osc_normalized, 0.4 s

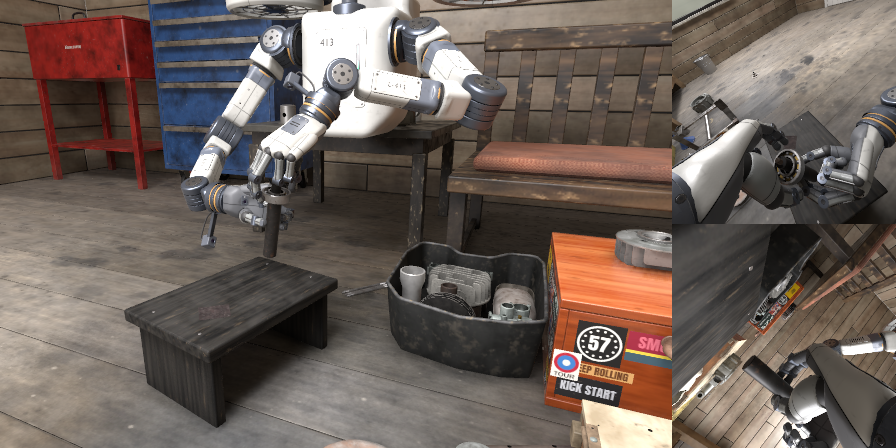R 448 15 273, 67 75 0, -74 66 -8, 20, tips 15 29 124, 24 64 125, 6 65 125, -10 43 56, -22 42 51. L 455 29 337, -10 -22 -97, -95 32 2, 65, tips 15 -7 124, 24 -86 125, 6 -86 125, -10 -41 66, -22 -40 59. Camera 1115 432 497, -88 -38 -28, -40 92 0

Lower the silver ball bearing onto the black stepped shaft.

[0.000, 0.000, 0.000, 0.000, 0.000, 0.000, 0.89, 0.000, 0.000, 0.000, 0.000, 0.000, 0.000, 0.000, 0.000, 0.000, 0.000, 0.000, 0.000, 0.000, 0.000, 0.000, -0.005, 0.118, 0.185, 0.000, 0.000, 0.000, -0.36, 0.000, 0.000, 0.000, 0.000, 0.000, 0.000, 0.000, 0.000, 0.000, 0.000, 0.006, 0.001, 0.004, 0.007, 0.009]
